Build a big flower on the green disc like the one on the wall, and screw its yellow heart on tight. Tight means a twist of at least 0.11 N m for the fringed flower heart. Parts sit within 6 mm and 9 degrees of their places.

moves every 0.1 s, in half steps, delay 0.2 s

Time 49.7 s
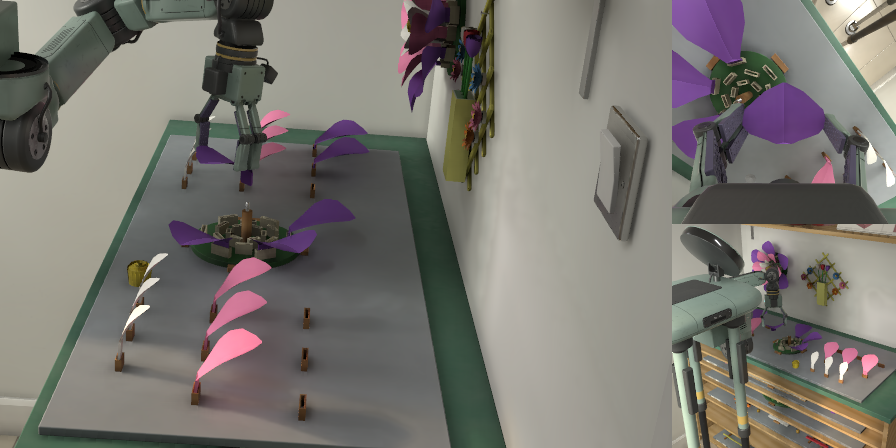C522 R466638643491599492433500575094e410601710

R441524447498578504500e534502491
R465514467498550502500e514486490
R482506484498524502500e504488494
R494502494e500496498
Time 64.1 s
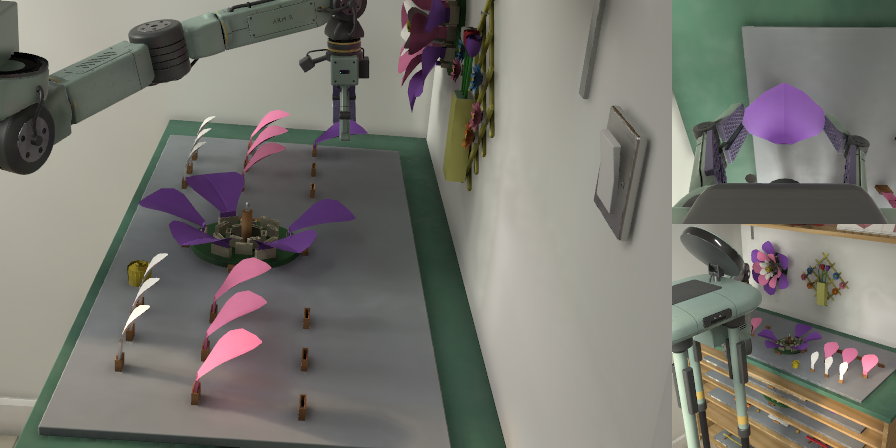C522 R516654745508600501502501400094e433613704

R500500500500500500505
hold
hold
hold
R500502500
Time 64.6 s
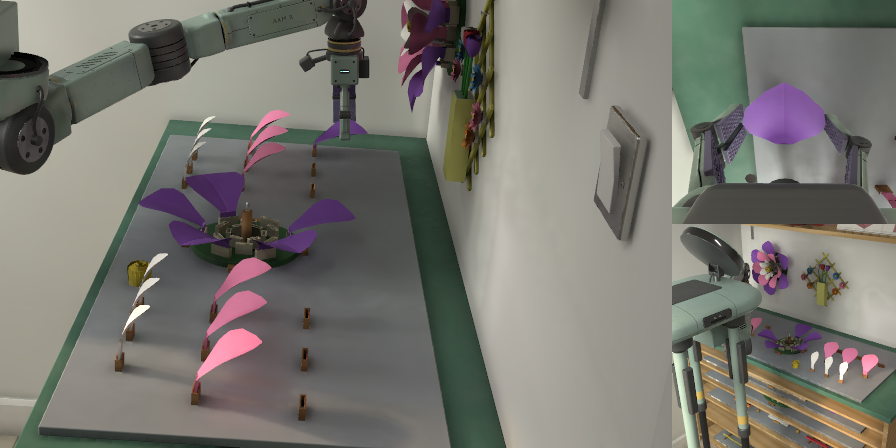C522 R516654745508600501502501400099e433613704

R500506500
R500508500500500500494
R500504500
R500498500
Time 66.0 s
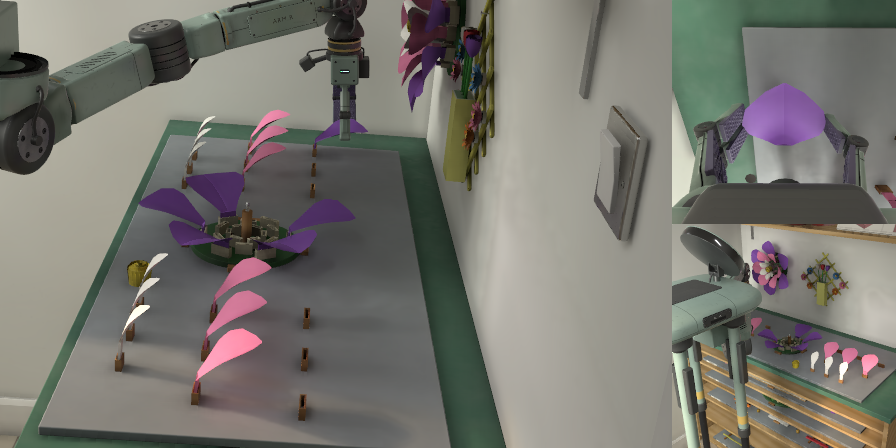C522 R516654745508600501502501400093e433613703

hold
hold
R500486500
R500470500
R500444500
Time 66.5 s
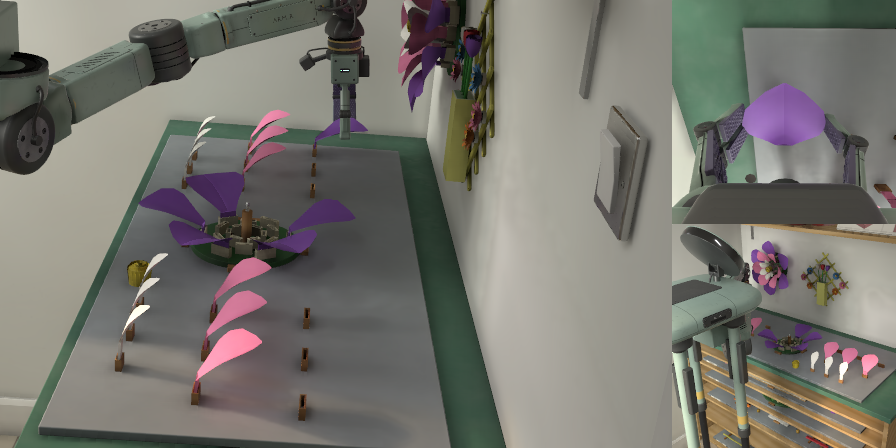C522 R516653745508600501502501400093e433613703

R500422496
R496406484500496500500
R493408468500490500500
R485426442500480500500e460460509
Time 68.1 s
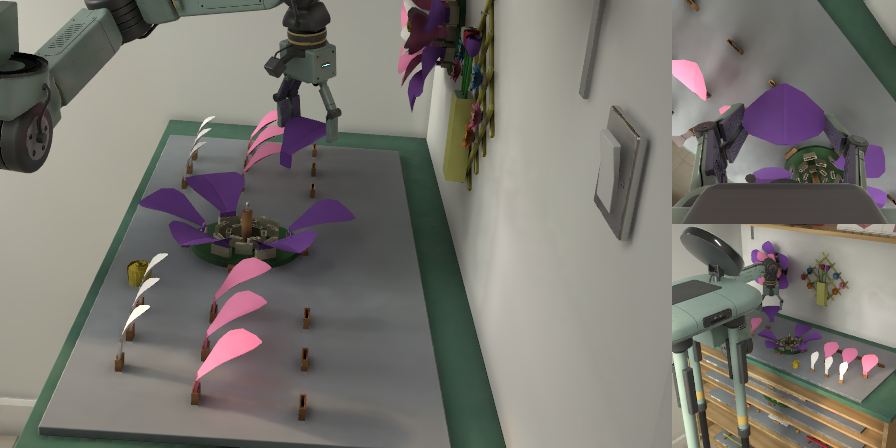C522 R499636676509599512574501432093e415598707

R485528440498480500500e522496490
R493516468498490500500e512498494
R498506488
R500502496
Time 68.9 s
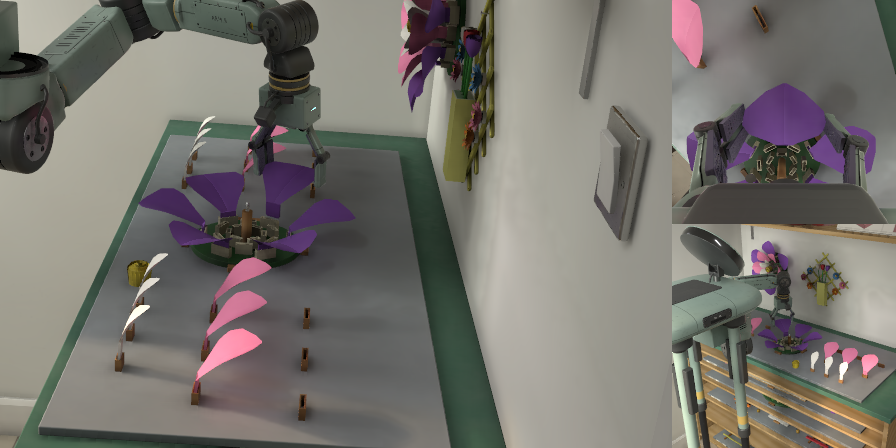C522 R494646655507599513587500451093e421596704

R494500502496498506500
R494506504498500506500
R498512502
R500518500
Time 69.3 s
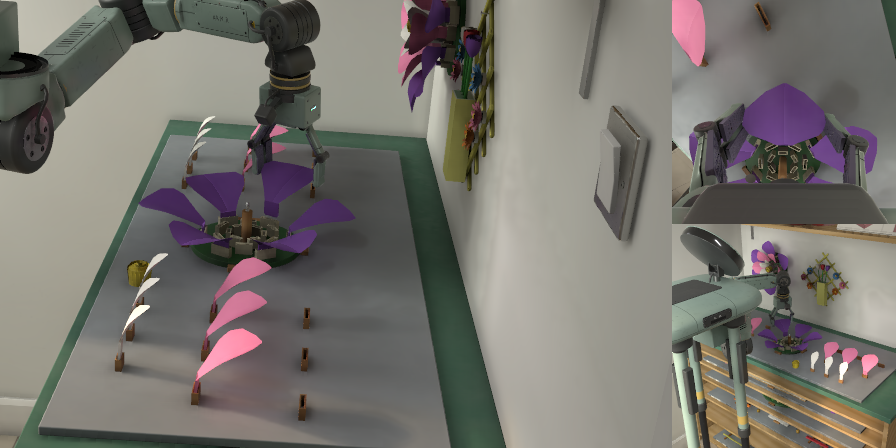C522 R494646655505599512588502452093e421596704

R500522498
R500520500
R500514500
R500508500
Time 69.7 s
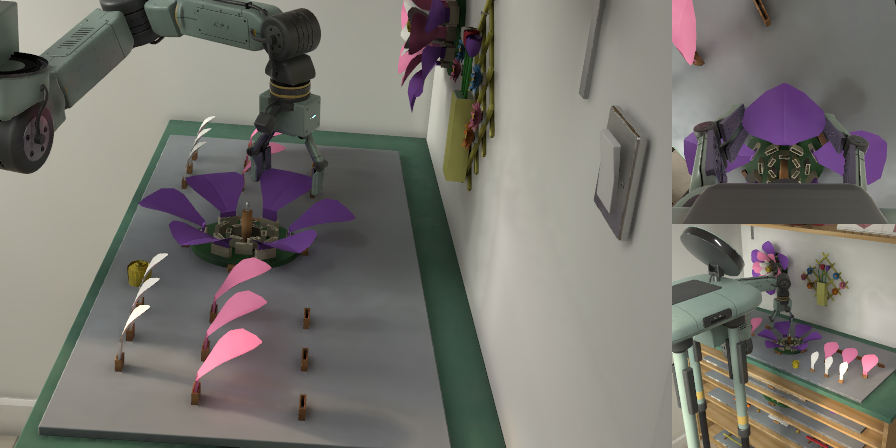C522 R493650655504599512588502452093e421598705

hold
hold
R500500500500500500509
hold
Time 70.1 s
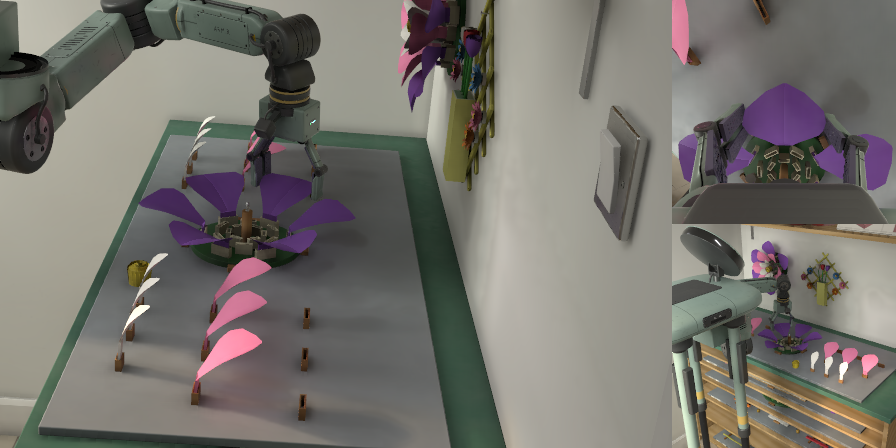C522 R493652655504599512588502452093e421599705

hold
hold
hold
R500492500
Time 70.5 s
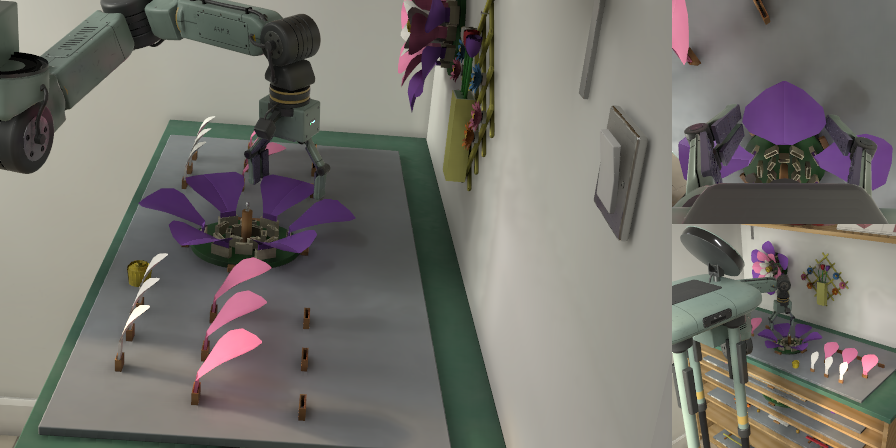C522 R493652655504599512588502452102e421599705

R500480500
R498466508498506500500
R494456520498516502500e480488504
R487462542496534504500e466504515
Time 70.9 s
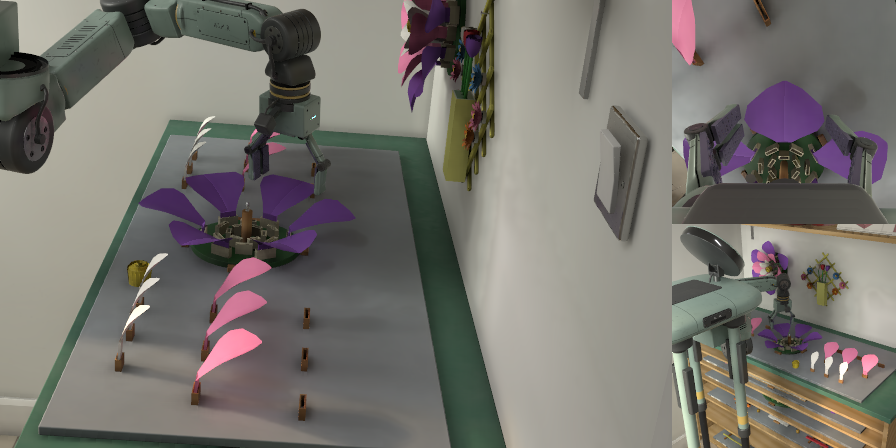C522 R493648656504599511587502450102e421598705

R479478564492556506479e453530527
R472494589490576510500e445552535
R466500607492590512500e443556533
R468500603494588512500e448522519
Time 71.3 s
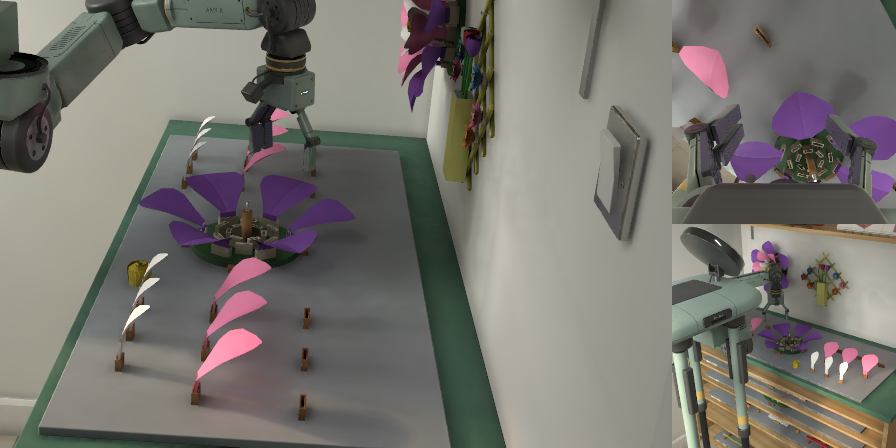C522 R490643666504600506568502427100e415600708

R470500589496578512500e450476503
R479500568498558510500e464468497
R487500544500538506500e480474496
R494500524502520504500e490482496
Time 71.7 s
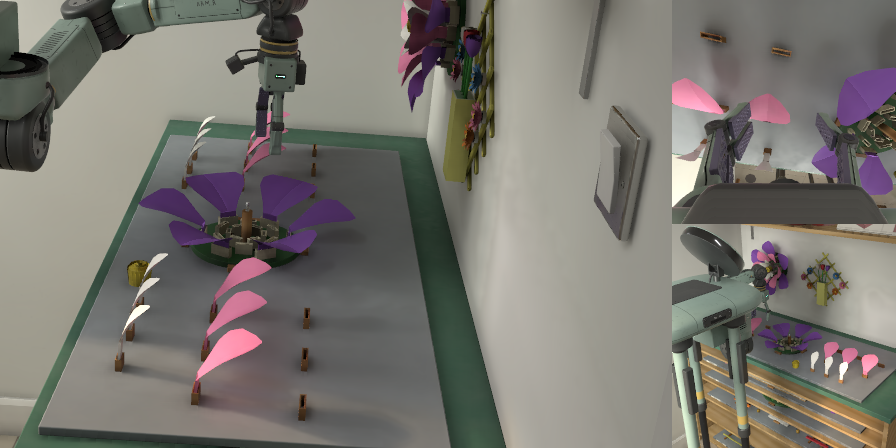C522 R483643686497600500515501401081e403605712

hold
hold
R500500498500500500500
hold
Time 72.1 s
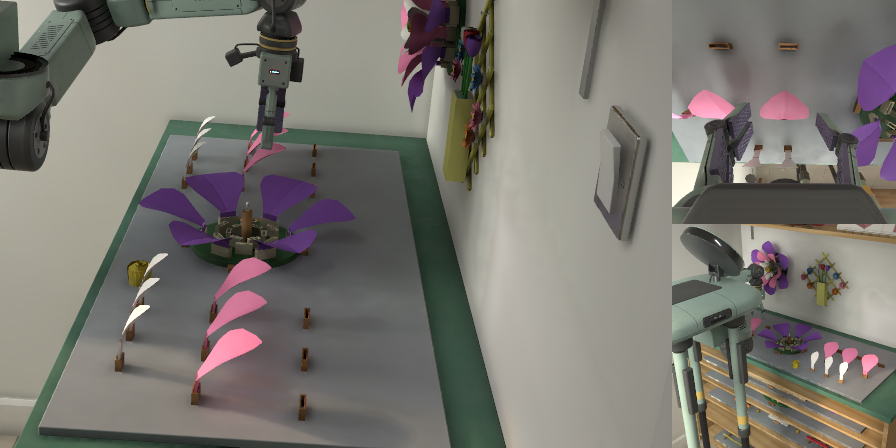C522 R482642691495600501502501400081e400601712

R498500500
R494502500498502502500
R494512500
R496528500
R500534500
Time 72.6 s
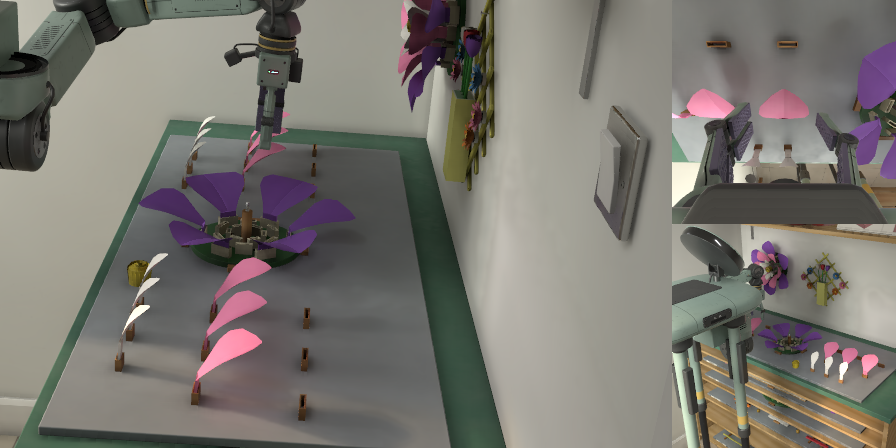C522 R481643691494600500501500400081e399602712

R500528500500500500488
R500516498
R500504500
hold
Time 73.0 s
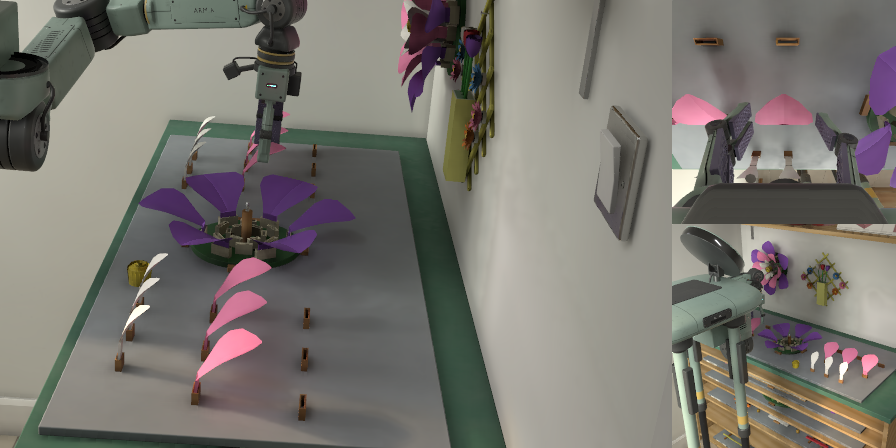C522 R481649690494600500501500400075e399605713

R500496500500500500497
R500496500
R500494500500500500490
hold
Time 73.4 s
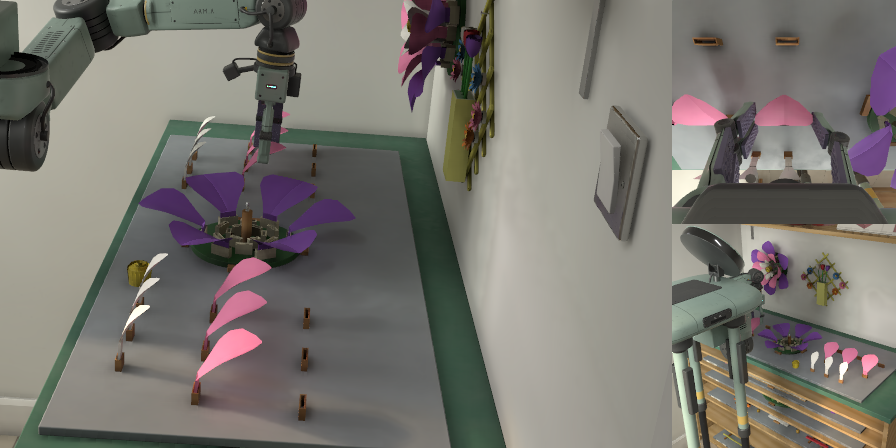C522 R481649691494600500501500400068e399605713

R500498500500500500505
hold
R500500500500500500505
hold
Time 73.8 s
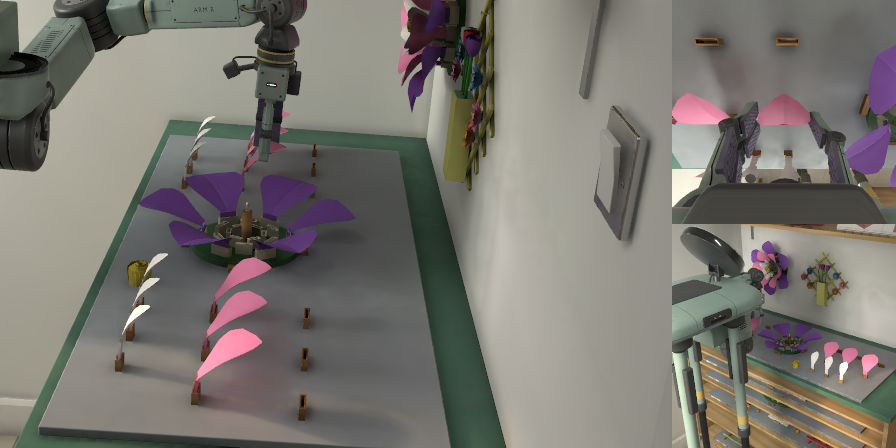C522 R481648691494600500501500400069e399605713

hold
R500498500
hold
R500496500
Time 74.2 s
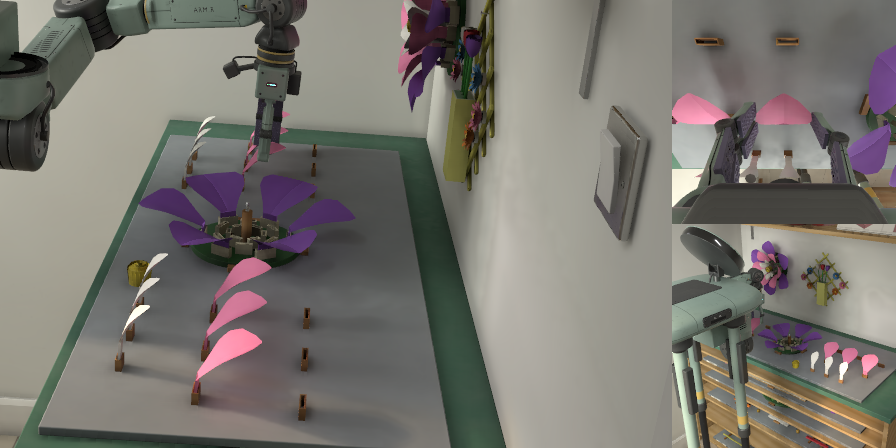C522 R481648691494600500501500400069e399605713

hold
hold
hold
R500486500e500486496
R500468500e502476492
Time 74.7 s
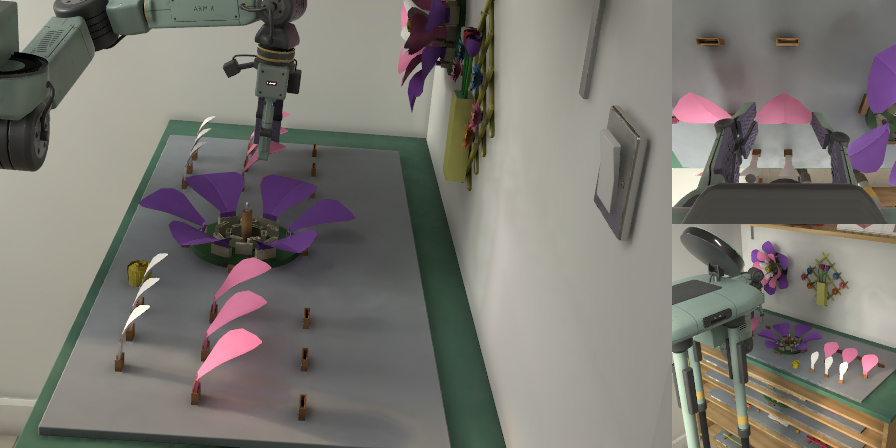C522 R481647691494600500501500400069e399605713

R500440500e506468488
R500416498500502500500e512460484
R498402492500514500500e512456482
R494400484500532500500e514460482
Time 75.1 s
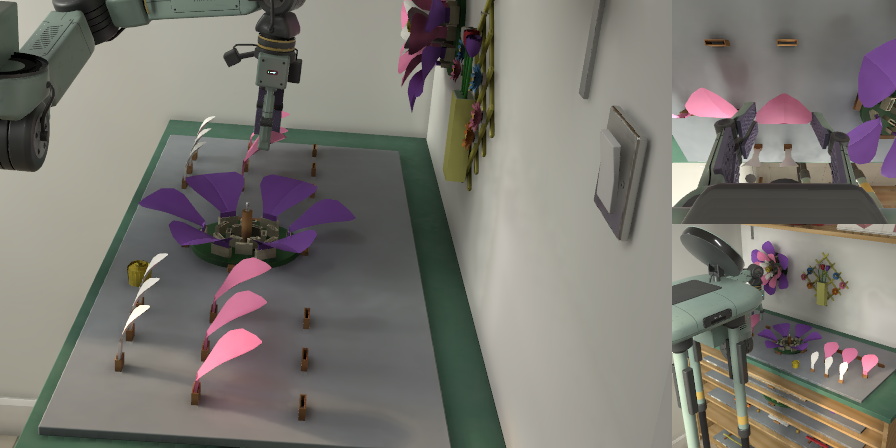C522 R481641691494600500501500400069e399600712

R489414472500558500500e516474486
R485434460500582500500e514488492
R483462452498598500500e508496496
R481482450498604500500e504502500
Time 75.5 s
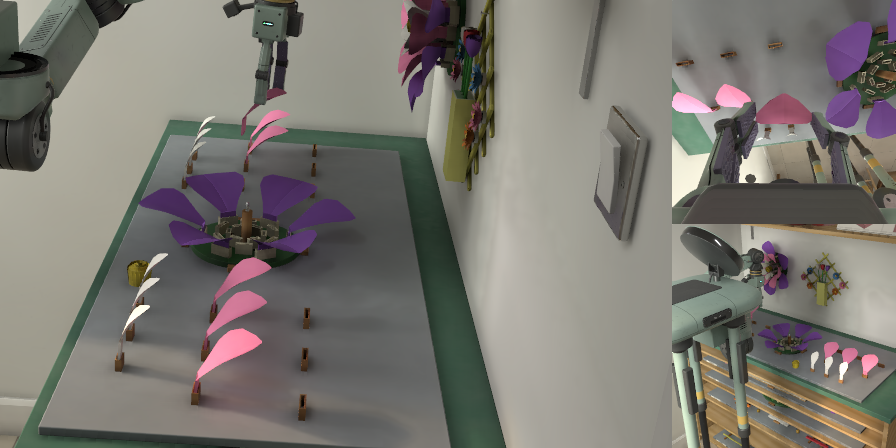C522 R480619686495600502470500404069e403592708

R481496452498602500500e502506502
R481500450498606498500e490494500
R481502448498606498500e488490498
R481504448498606500500e494496500
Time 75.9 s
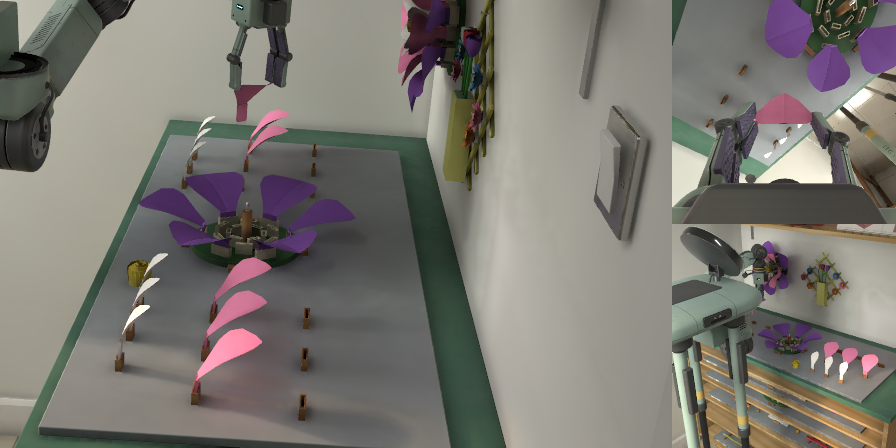C522 R476615677497600504418500443069e403592708

R483516450498602502500e496500500
R483526450498604502500e500510504
R481534450498604502500e502518508
R481540450496604502500e504518508
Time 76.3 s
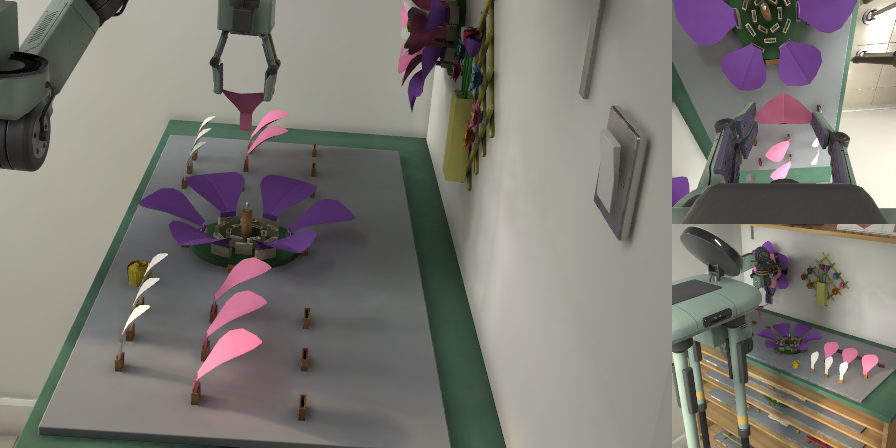C522 R472616666500600504401500517069e402591708

R481548448498606502500e510524510
R481548450498604502500e510520506
R481548450498602502500e514522506
R479548450498604502500e518518502
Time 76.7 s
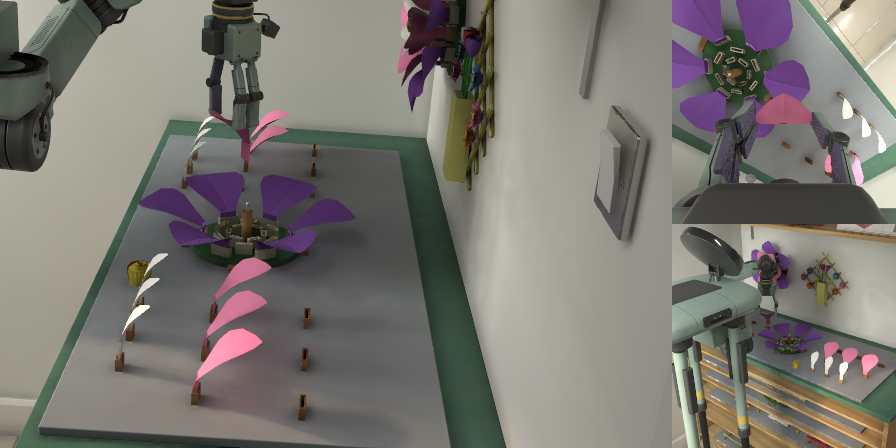C522 R468625655501600502441499581069e403595709

R481544450498602502500e532530505
R483536456498594502500e532528503
R487526466500570502500e520508498
R490516478500544500500e510500496
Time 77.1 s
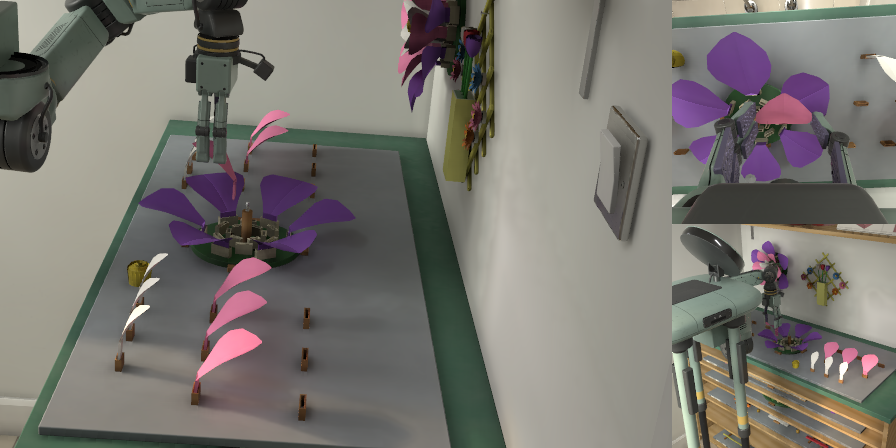C522 R463636643500600500522500598069e409601710

R496506490500522500500e506502500
hold
hold
R500500500
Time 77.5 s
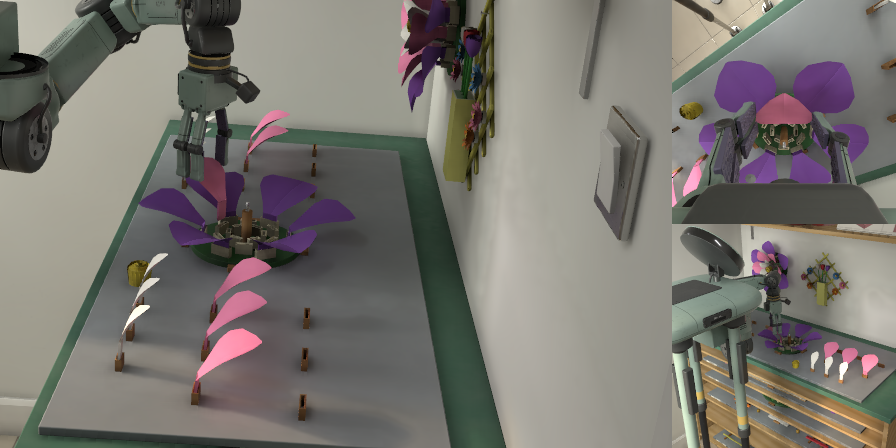C522 R462639639500600500549500587069e411601710

hold
R500504500500500498500
R500508500500500496500
R500512500
R500514500
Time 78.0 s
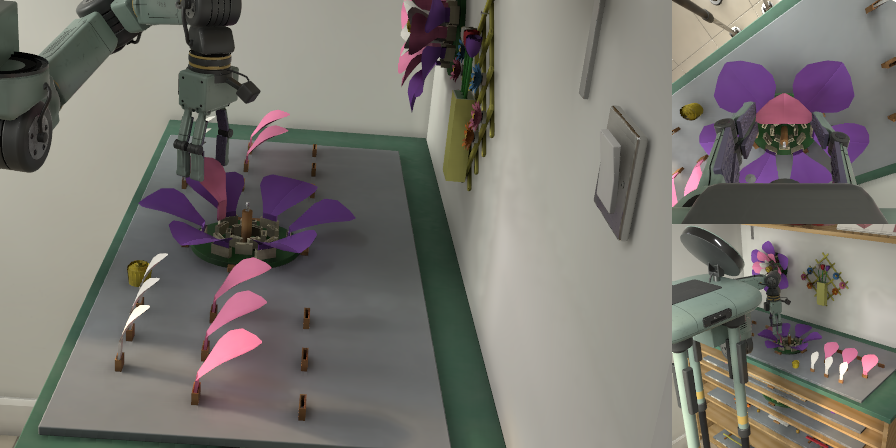C522 R462639639500600500549500587069e411601710

R500518500
R500520500
R500518500
R500514500e496502502
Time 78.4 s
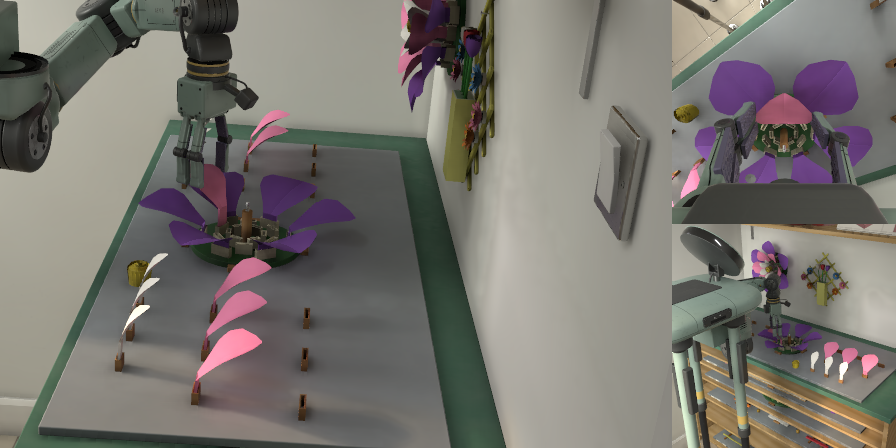C522 R462642639501600500549499587069e411603710

hold
hold
hold
R500500500500500500504
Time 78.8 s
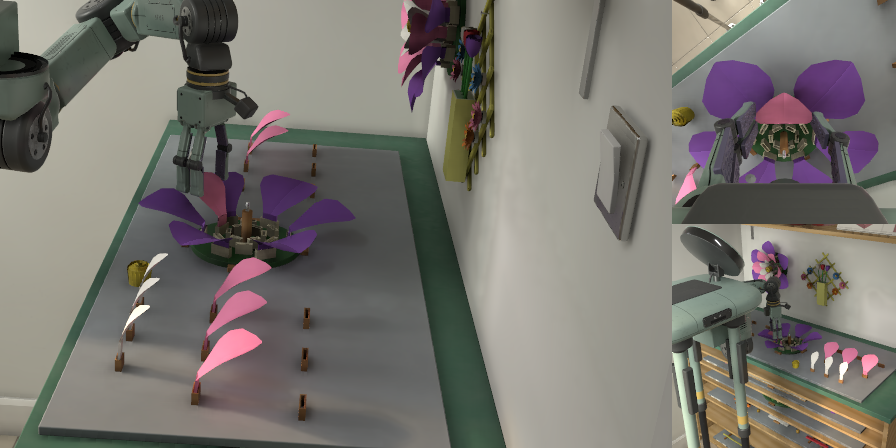C522 R462645639501600500549499587069e410604711

hold
hold
hold
R500492500
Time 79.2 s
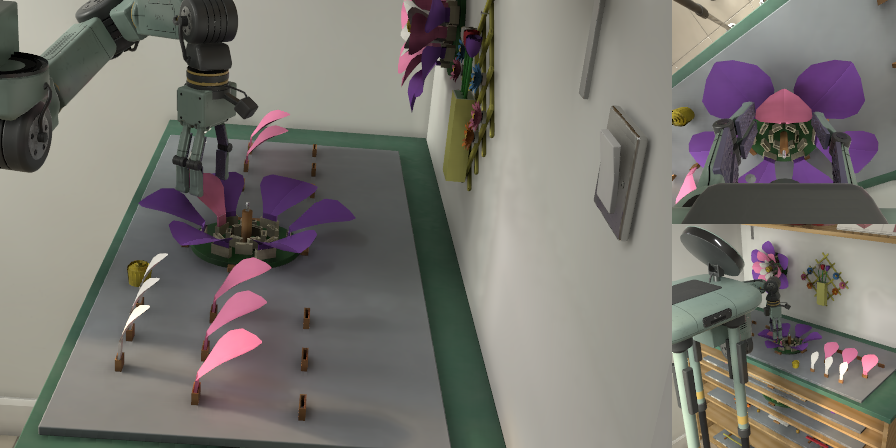C522 R462645639501600500549499587073e410604711

R500480500
R502472494500492500500
R504470486500480500500
R511476470500456498500e506444476
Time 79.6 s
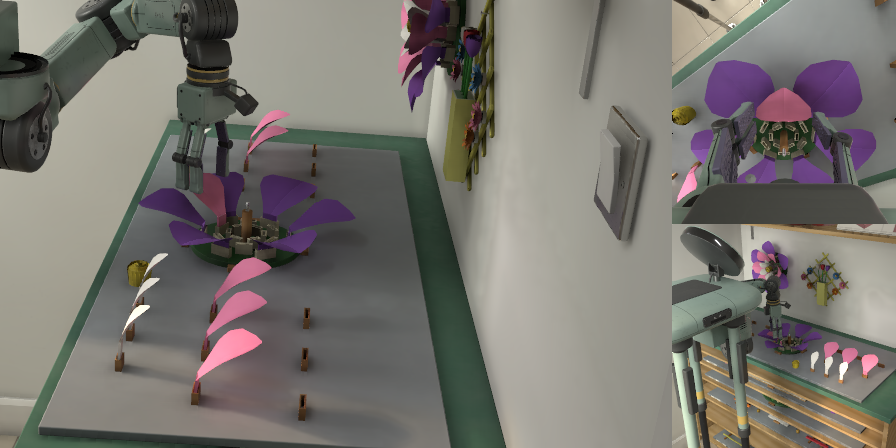C522 R462643639502600500549499587073e410604711

R515490452500428498500e521438468
R519498438500410500509e551458465
R521500432498400500500e573482463
R521500430500396498500e581494462
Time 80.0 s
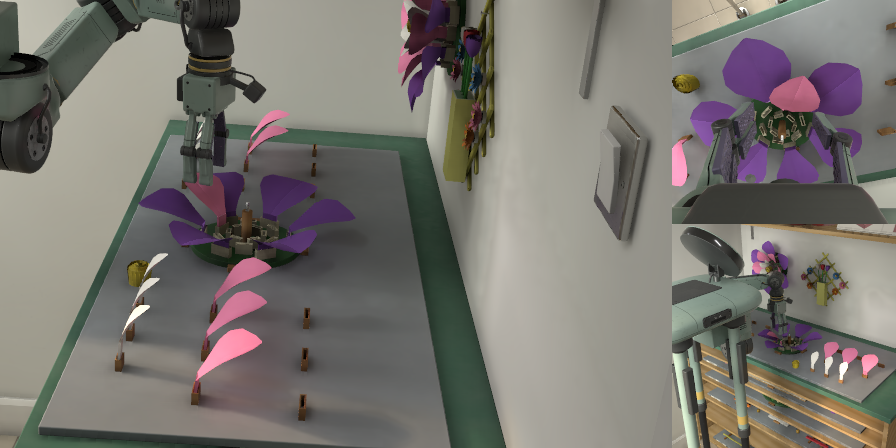C522 R464639631502600501511498599073e416592704

R519500428500392498500e581496458
R519500430500394498500e577500454
R521500430500394498500e575502452
R521502432500396498500e573506447
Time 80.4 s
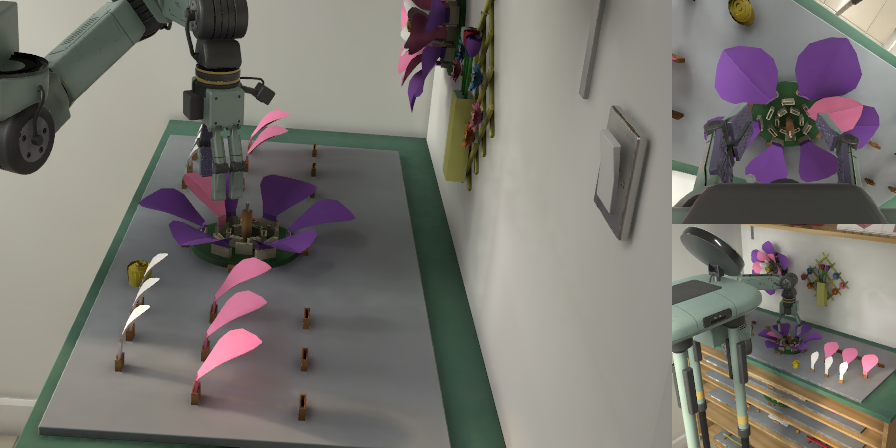C522 R469639616501600503439499579082e434591695

R521502430500396498500e563500445
R519502430500394500500e559498441
R519502430500396500500e555502441
R521504428500394500500e559516439
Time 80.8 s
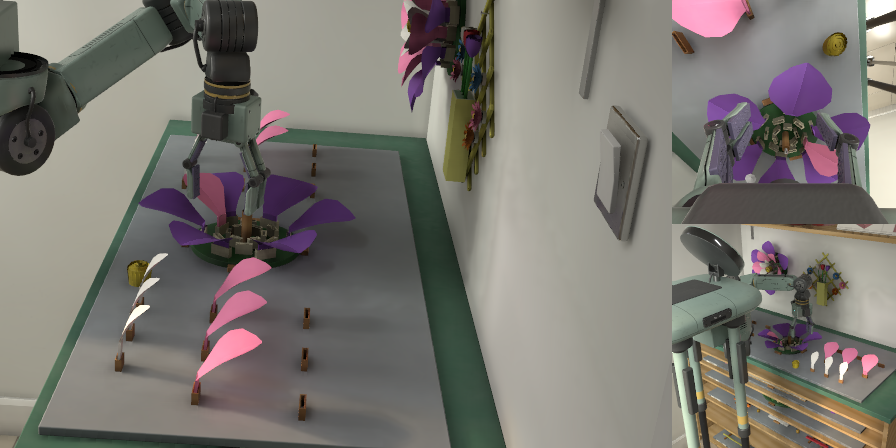C522 R473639603500600504403499523082e445591686

R521508430500394500500e549510441
R521508430502394498500e543504441
R519506430502396498500e537502441
R519508430500396500500e533504443
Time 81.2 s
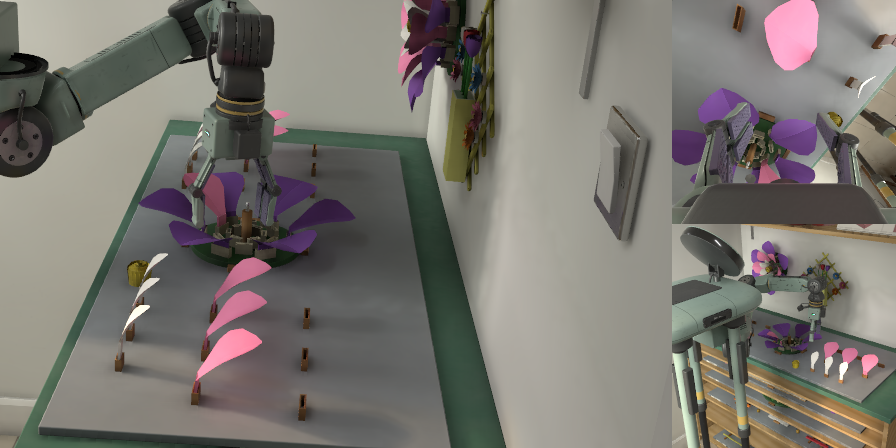C522 R477640588496600503414498449082e456592672

R519506436500402500500e531514449
R517504446500418500500e525512456
R511504462500442500500
R506502478498466500500
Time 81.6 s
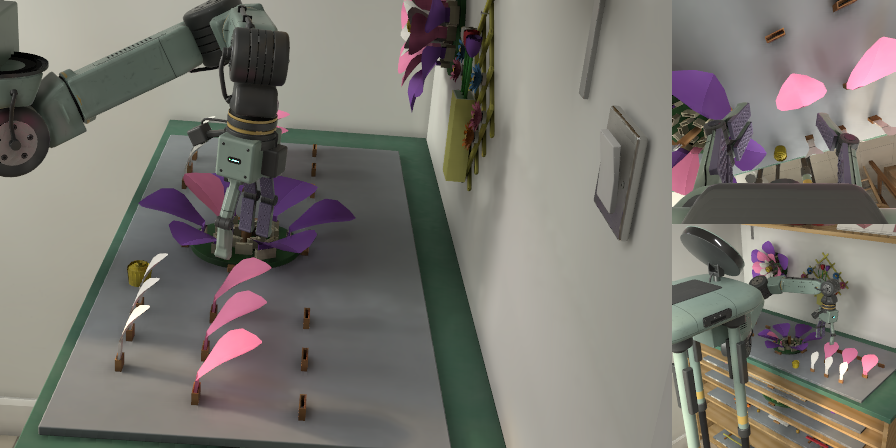C522 R481641574494600502473500404082e464593660

R502500492498486498500
hold
R500500500500500500500
hold
